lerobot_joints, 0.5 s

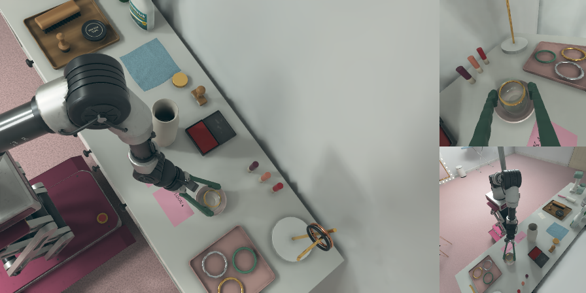R joints 15 59 -12 115 -157 40 10, 568 -342 57, 49 -59 -64, -78 -63 0, 69. Torso joints 312. Camera 310 -402 1143, 32 16 -93, 80 -58 18
{"j1.pos": 15.0, "j2.pos": 58.6, "j3.pos": -12.2, "j4.pos": 114.5, "j5.pos": -156.7, "j6.pos": 39.5, "j7.pos": 9.7, "grip.pos": 72, "t1.pos": 311.7}

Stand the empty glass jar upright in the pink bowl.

{"j1.pos": 14.5, "j2.pos": 55.5, "j3.pos": -12.4, "j4.pos": 116.8, "j5.pos": -156.3, "j6.pos": 38.9, "j7.pos": 9.0, "grip.pos": 72, "t1.pos": 311.7}
